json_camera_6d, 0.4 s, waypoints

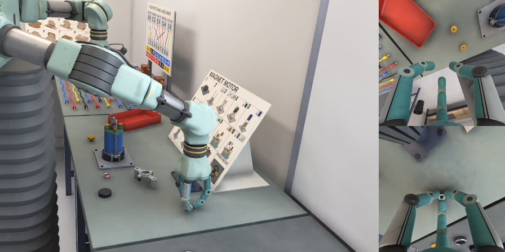R 2 208 1040, -8 93 35, 66 32 -68, 11, tips 0 -14 146, 12 7 146, -12 7 146. L -330 -167 1420, -8 93 35, 41 36 -84, 34, tips 0 25 146, 21 -13 147, -22 -12 147. Base. Camera 1378, 8 -93 -36
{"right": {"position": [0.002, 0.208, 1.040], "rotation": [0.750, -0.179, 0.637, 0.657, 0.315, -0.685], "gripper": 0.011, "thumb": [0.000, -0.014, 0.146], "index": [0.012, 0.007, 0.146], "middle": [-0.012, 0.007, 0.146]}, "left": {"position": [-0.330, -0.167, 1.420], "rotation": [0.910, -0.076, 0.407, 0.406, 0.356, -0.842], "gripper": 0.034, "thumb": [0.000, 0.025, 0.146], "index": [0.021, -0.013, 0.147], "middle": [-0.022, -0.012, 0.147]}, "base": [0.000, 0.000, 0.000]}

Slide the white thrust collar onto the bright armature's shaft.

{"right": {"position": [0.003, 0.197, 1.035], "rotation": [0.758, -0.176, 0.628, 0.647, 0.318, -0.693], "gripper": 0.000, "thumb": [0.000, -0.011, 0.146], "index": [0.009, 0.005, 0.145], "middle": [-0.008, 0.005, 0.145]}, "left": {"position": [-0.330, -0.167, 1.420], "rotation": [0.910, -0.078, 0.406, 0.406, 0.353, -0.843], "gripper": 0.034, "thumb": [0.000, 0.025, 0.146], "index": [0.022, -0.013, 0.146], "middle": [-0.022, -0.012, 0.147]}, "base": [0.000, 0.000, 0.001]}
